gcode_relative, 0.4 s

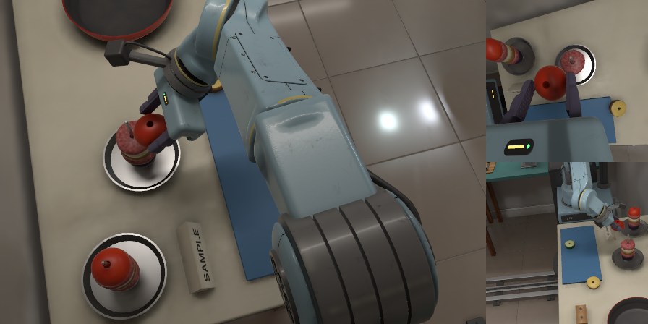R 631 153 181, 0 65 -76, 100 0 0, 52. Camera 301 118 778, 34 -12 -93, -27 -96 2

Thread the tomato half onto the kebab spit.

G91 G1 X28.4 Y29.8 Z-4.3 A0.0 B0.0 C0.0 S50.3
